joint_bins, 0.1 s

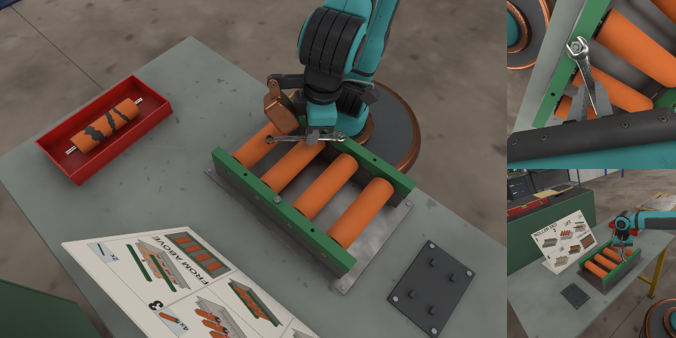R joints -28 -13 113 1 79 62, 470 224 102, 2 3 -100, 55 83 4, 13. Camera 784 497 650, -27 -43 -86, -83 55 -2

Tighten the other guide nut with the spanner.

129 127 129 129 129 145 0
